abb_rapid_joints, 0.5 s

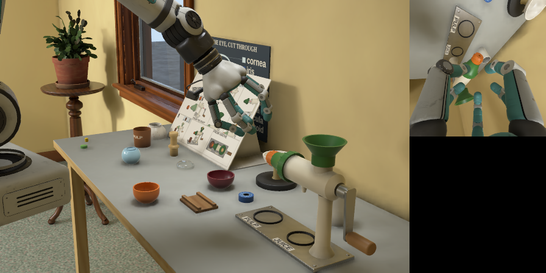R joints 24 1 125 -38 23 54, 525 -271 250, 42 -45 -79, 55 -57 61, 56, tips 0 -36 146, 34 -11 146, 21 29 146, -21 29 146, -34 -11 146. Torso joints 698. Base. Camera -332 -934 532, 70 66 -28, 69 -73 0
MoveAbsJ [23.9,0.9,125.5,-38.2,22.7,53.7], vmax, fine, tool0;
g_MoveTo 55.9;
Set_thumb [0.0,-35.9,146.3];
Set_index [34.0,-11.2,146.1];
Set_middle [20.8,28.9,146.3];
Set_ring [-21.3,29.4,146.4];
Set_little [-34.4,-11.4,146.4];
Set_torso [698.3];
Set_base [0.0,0.0,0.0];

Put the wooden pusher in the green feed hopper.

MoveAbsJ [17.2,1.8,126.0,-38.2,22.8,54.5], vmax, fine, tool0;
g_MoveTo 55.7;
Set_thumb [0.0,-35.4,146.3];
Set_index [33.3,-11.3,146.1];
Set_middle [20.8,29.1,146.3];
Set_ring [-21.5,29.4,146.3];
Set_little [-34.5,-11.4,146.4];
